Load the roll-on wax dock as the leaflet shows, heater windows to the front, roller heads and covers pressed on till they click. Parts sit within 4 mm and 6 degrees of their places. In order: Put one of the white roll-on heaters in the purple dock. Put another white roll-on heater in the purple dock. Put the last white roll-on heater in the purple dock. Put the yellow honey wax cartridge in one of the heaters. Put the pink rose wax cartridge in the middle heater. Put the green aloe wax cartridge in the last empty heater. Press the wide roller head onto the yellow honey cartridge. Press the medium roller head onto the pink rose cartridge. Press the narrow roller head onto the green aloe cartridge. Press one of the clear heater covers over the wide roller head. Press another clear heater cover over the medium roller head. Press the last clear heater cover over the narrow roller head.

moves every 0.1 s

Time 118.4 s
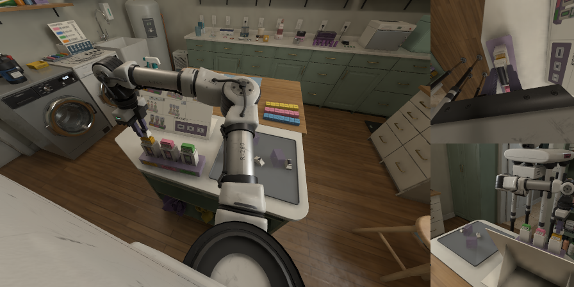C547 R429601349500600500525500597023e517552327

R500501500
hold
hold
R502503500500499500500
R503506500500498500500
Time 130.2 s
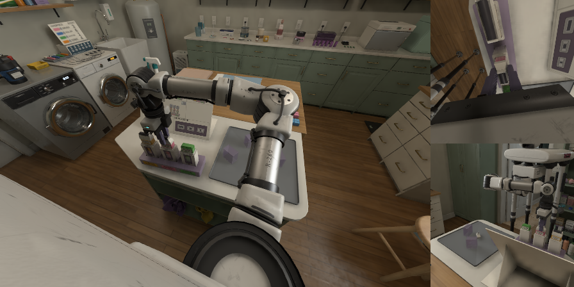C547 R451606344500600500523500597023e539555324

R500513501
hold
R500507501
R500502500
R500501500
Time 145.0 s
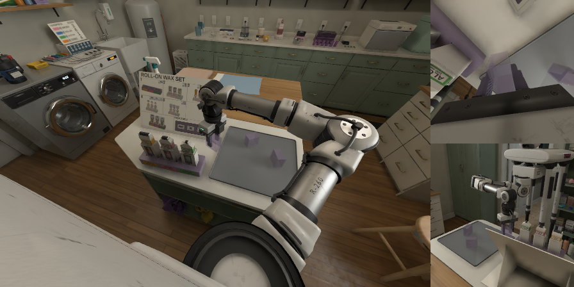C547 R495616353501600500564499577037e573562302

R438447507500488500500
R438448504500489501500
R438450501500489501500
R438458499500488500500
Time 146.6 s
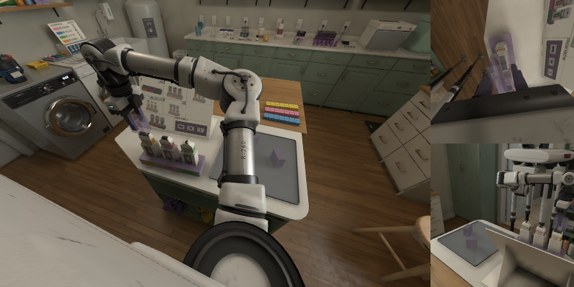C547 R430591348500600500525500597037e516547326

hold
R501504501
R502508502499499501500
R502515502
R501520501500499500500
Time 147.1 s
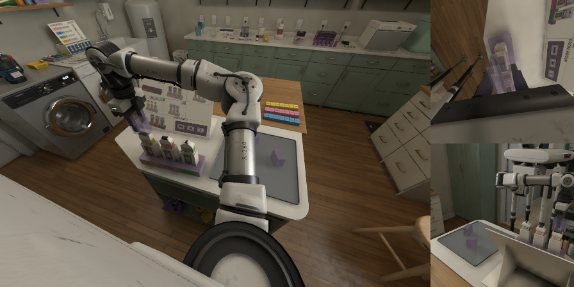C547 R430594348499600499524501597037e518549326

R499523499503500496500
R497523498507500493500
R496519497507500492500
R498514498505500494500
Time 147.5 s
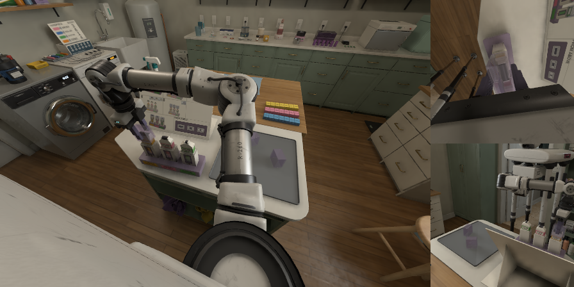C547 R430603348508600506524492597037e514550327

R499509499
R500506500
R502504501
R505503503498500502500
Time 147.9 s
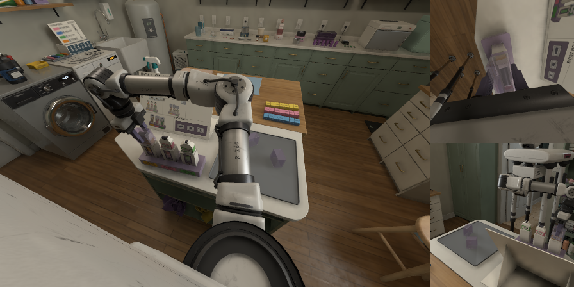C547 R430606348510599508523490597037e513550327

R505503503495500506500
R504504503492500510500
R502503502494500507500
hold
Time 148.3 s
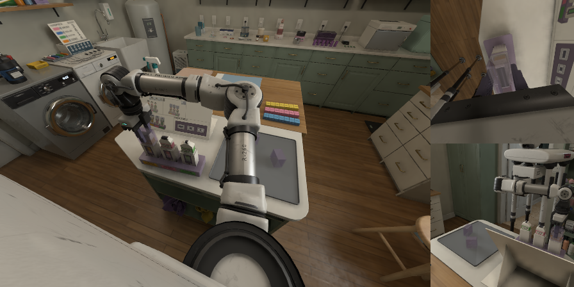C547 R431607349499600500524501597037e519555328

hold
R500503499499500499500
R499505499
R499508499
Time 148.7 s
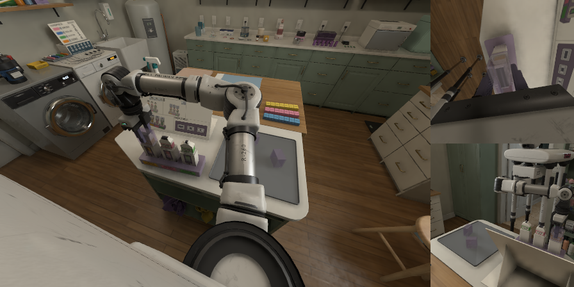C547 R430608349500600499524501597037e519555329

R500511499
R500514500
R500515500
R501516500
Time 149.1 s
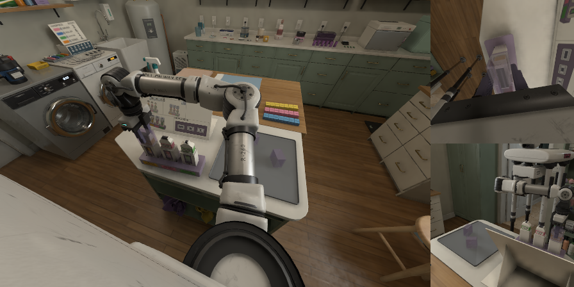C547 R430608349500600499524501597037e518556329

R501515500
R501510500
R501504500
R500503500
hold
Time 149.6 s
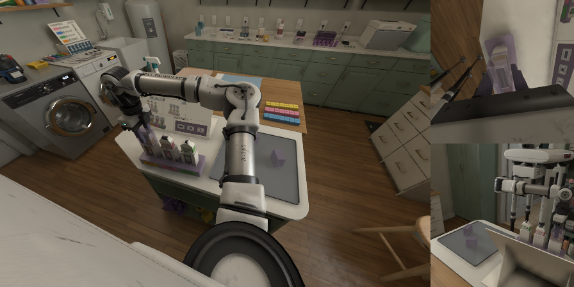C547 R430608348500600499524501597037e519555328

R500503500500499500500
hold
hold
R500500500
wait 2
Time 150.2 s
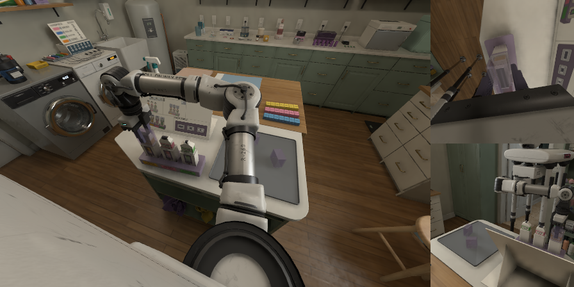C547 R430608348500600499523501597037e519555328

hold
R500500500500500500523
hold
hold
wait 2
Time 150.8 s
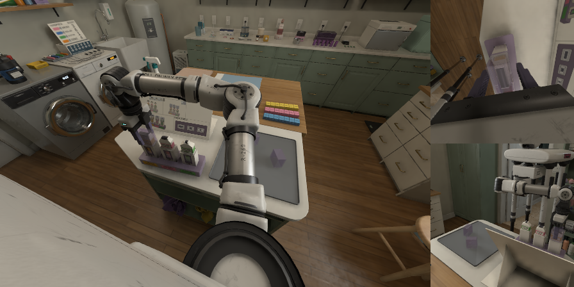C547 R430608348500600499523501597060e519555328

hold
hold
R500498500
R500494500
R501482500
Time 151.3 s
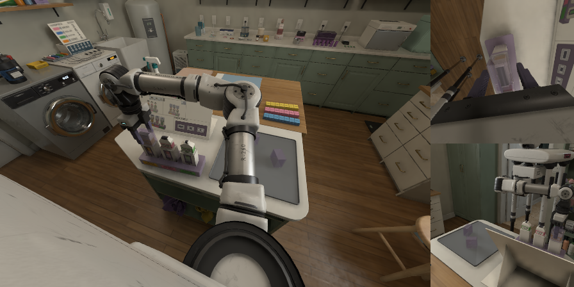C547 R430606348500600499523501597060e519555328

R502468500501500500500
R509460502501499500500
R520462504500497500500
R536473507500494500500
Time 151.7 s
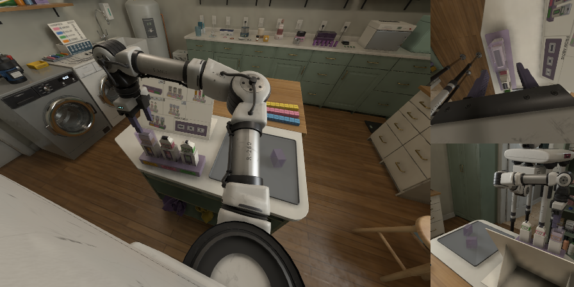C547 R436591350500600500520500598060e521548326

R550486510500492499500
R559495512500492499500
R562499513500491500500
R562500512500490500500
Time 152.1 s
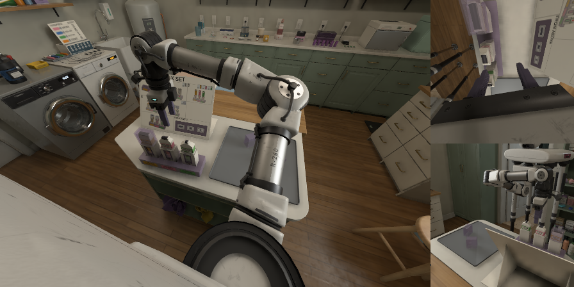C547 R461588355500600501507499600060e540548320

R562501512499491499500
R562500512499491499500
R562500513500491500500
R563502513500491500500e536505476
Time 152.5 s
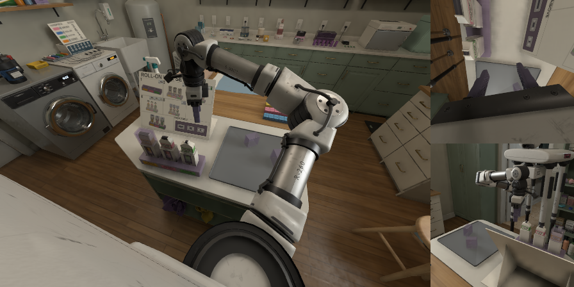C547 R487588360500600501494499600060e558552312

R563504513500491499500e533499473
R563513512500491499500e531506475
R563524512499490500500e530516477
R563535513499490500500
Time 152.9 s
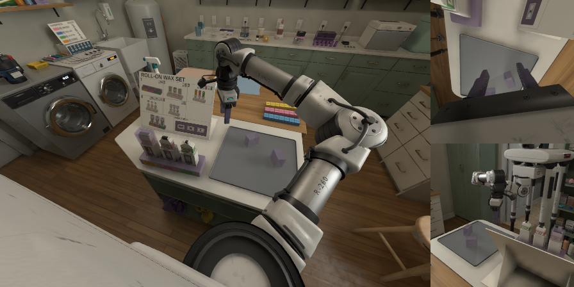C547 R514596366500600500480500598060e572556301

R563540513500491499500e524513477
R561542512500491499500e521512478
R560542511500491500500
R550541510500493500500
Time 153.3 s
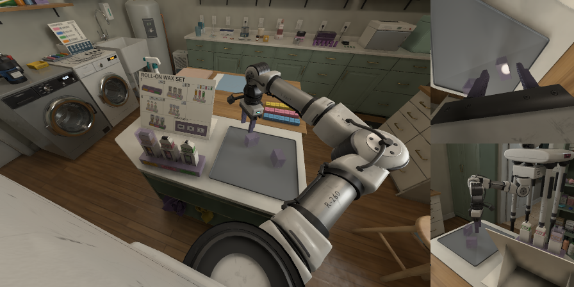C547 R539613371500600500467500595060e581563293

R537536508501495499500
R520525504501497499500
R508514501
R502506500
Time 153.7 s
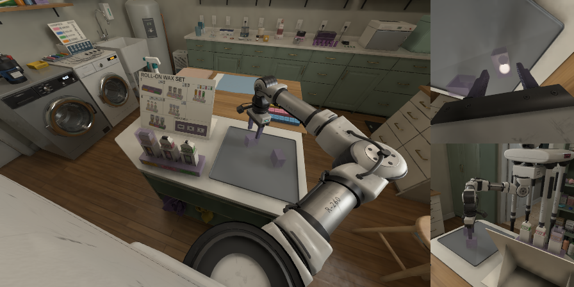C547 R546622373500600500464500593060e584569290

R500502500500500500500
hold
hold
R500507501
R500515501500499500500
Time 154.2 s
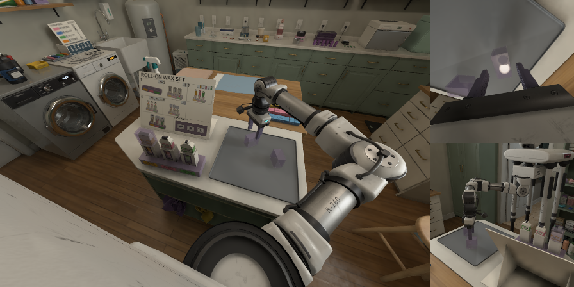C547 R547624373500600501464500593060e584570290

R500524501
R499527500
R500523499
R500515500
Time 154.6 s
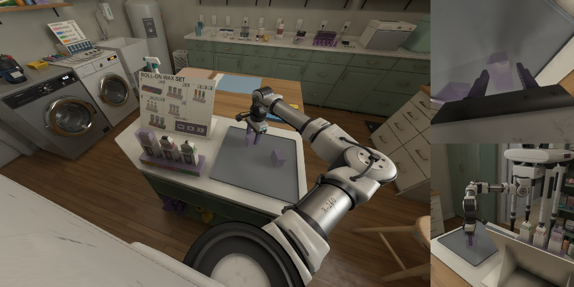C547 R546634373500600500463500593060e584575290

hold
R500502500
hold
hold
R500500500500500500466
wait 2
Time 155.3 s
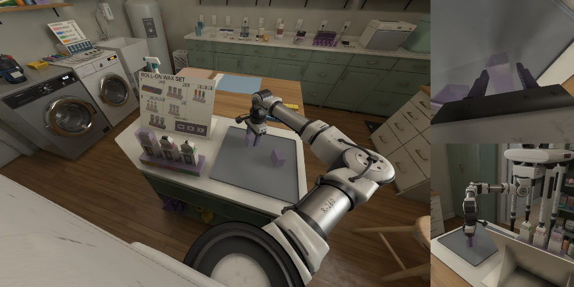C547 R546636373500600500463500593060e584576290

hold
hold
hold
hold
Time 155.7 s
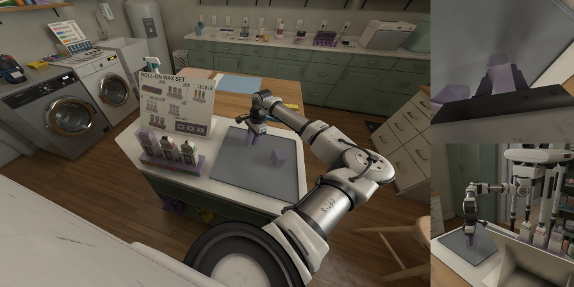C547 R546636373500600500463500593037e584576290

hold
R497498500
R493495498500501500500
R480487494500504500500
R463476489500507500500
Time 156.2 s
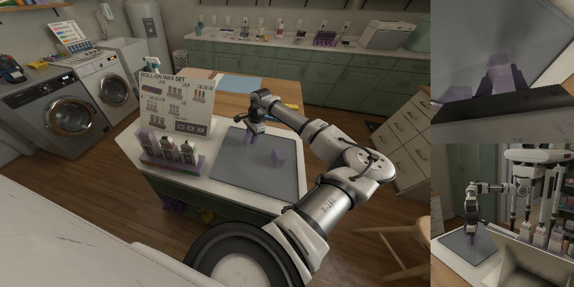C547 R543633372500600501466499594037e584574291

R448466485500510500500
R439460482500511500500
R436458480499512500500
R435457480499512500500
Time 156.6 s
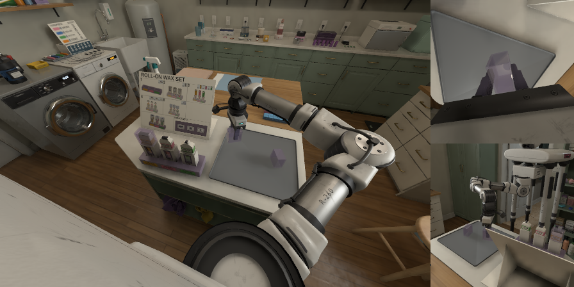C547 R519617364501600501481500598037e579565296

R435457481500512501500
R435458481500512501500
R435458480500513501500
R435459480500513500500
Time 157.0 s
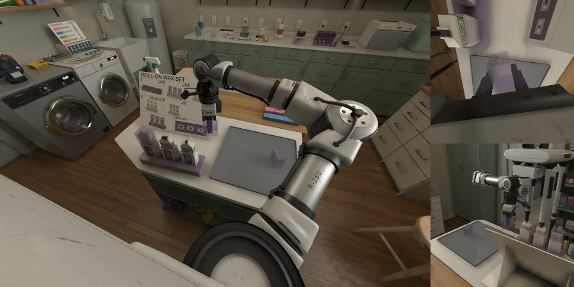C547 R492600356500600500499500600037e566552305

R436465481500512500500
R436474481500512501500
R438485481500512501500e458496524
R442494482500511501500e459502523
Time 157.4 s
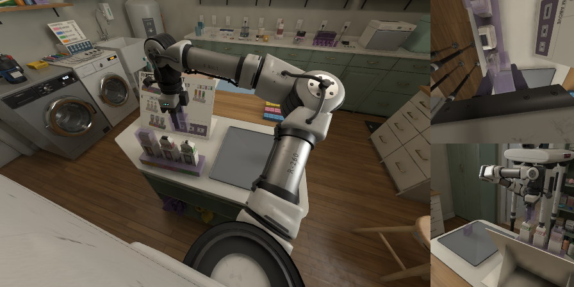C547 R468589348501600500514500599037e548544314

R455501486500508500500e466500516
R473504492500505500500
R487505496
R496505499500501501500
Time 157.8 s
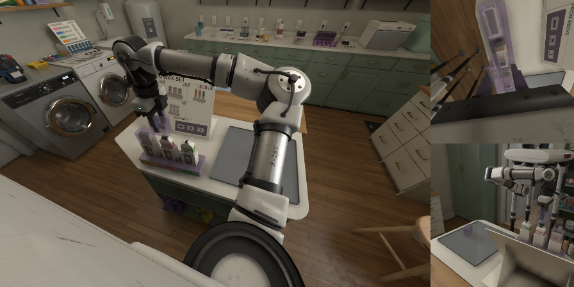C547 R452589343500600500525500597037e538544319

hold
hold
hold
R501502500
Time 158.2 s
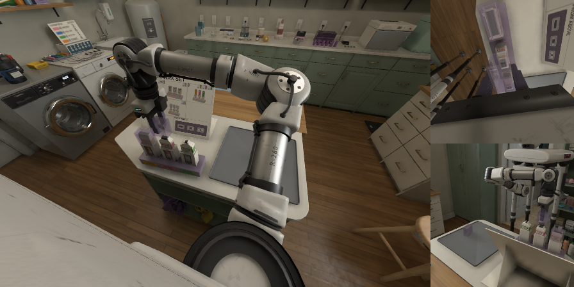C547 R452590343500600500525500597037e538544319

R502504501500499499500
R503506501499498499500
R502507500
R501513500
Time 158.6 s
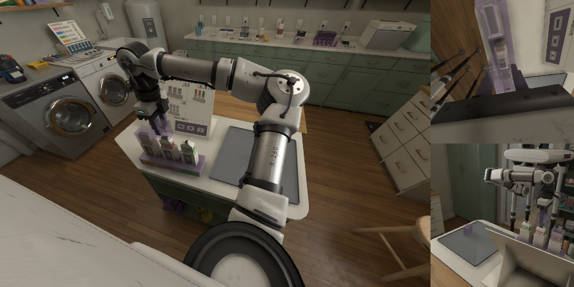C547 R452592343501600499523501597037e539545320

R500519500501500499500
R499523499504500495500
R497523498506500491500
R496519497506500491500
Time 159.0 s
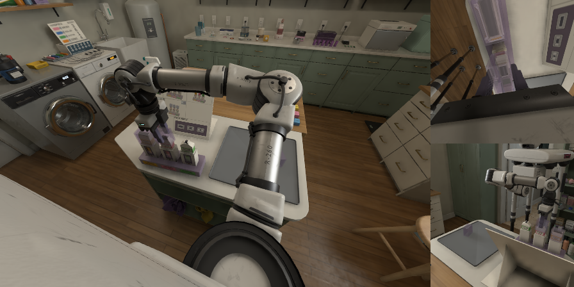C547 R452602343509599505523493597037e536546321

R497514498505500494500
R499509499
R500506500
R502504502
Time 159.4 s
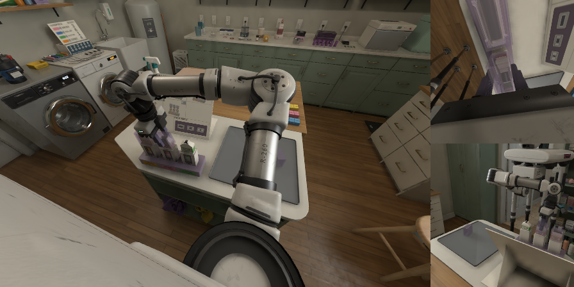C547 R451606342513599508523489597037e533545322

R505503503498500502500
R505503503495500507500
R505504503492500511500
R503503502494500508500
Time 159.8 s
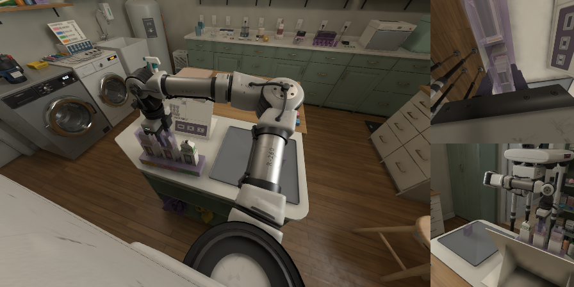C547 R453607343501600500523499597037e539550322

hold
hold
R499503500
R499505499
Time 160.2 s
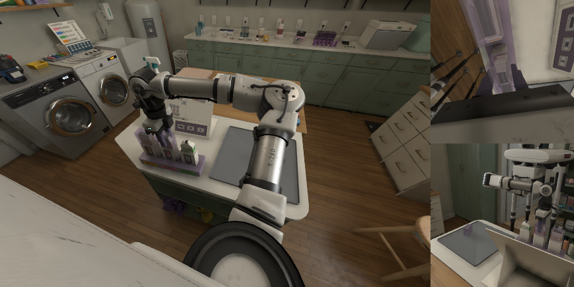C547 R452607343500600500523500597037e540551322

R499508499
R500511500
R500513500
R501514501
R501515501499500499500
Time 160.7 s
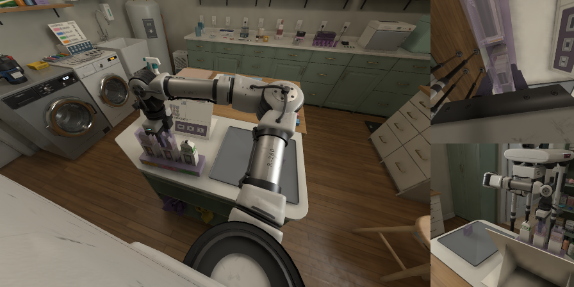C547 R452608344500600500523500597037e540552323

hold
R501509500
R501504500
R501502500
hold
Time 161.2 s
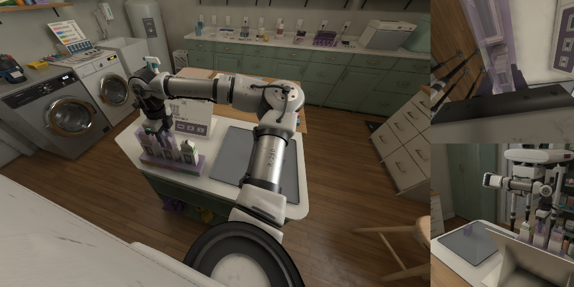C547 R452608343500600500523500597037e540552322

hold
R500502500499500499523
hold
hold
hold
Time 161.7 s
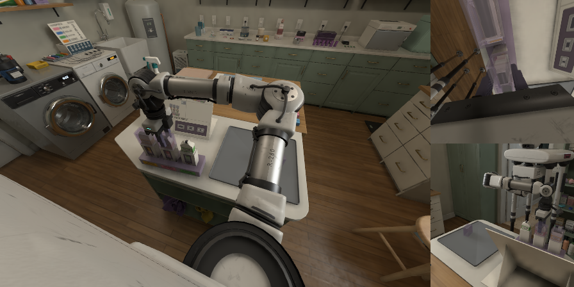C547 R452608343500600499523501597037e540552322

hold
hold
R500498500
R500494500501500500500
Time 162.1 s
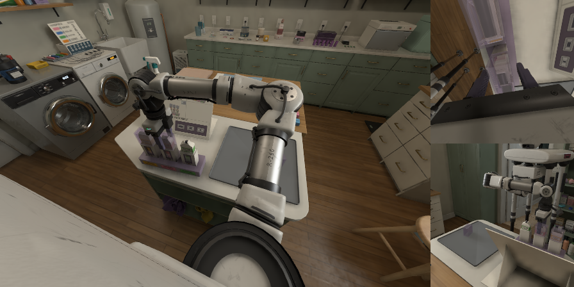C547 R452608343501600499523501597060e540552322

R500484500
R501471500
R507467500500503501500
R517472500500506501500
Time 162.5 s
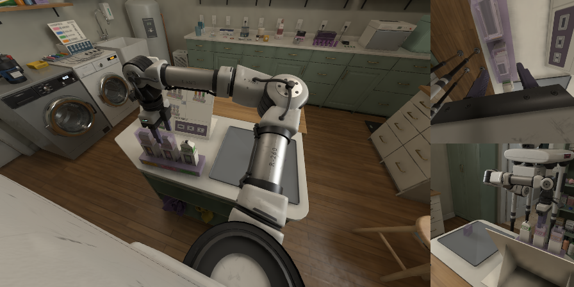C547 R453598343501600500525500597060e540547320

R532482501500510500500
R547492500500515500500
R558498500500518500500
R563500500500519500500
